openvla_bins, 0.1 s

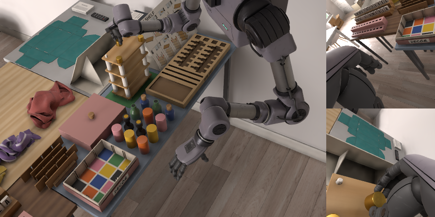R -214 -328 1699, 15 64 75, -56 -58 60, 23, tips 15 28 124, 22 66 125, 5 65 125, -12 43 55, -28 40 51. L 93 194 1232, 18 69 70, 96 -28 3, 96, tips 15 12 123, 26 -105 124, 5 -106 125, -16 -106 122, -40 -102 103. Base. Camera 1377, -9 -66 -75

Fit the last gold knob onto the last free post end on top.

112 133 127 130 125 118 21 128 128 128 128 128 128 128 128 128 128 128 128 128 128 128 128 128 128 128 128 128 255 128 128 128 128 128 128 128 128 128 128 128 128 128 128 128 128 128 128
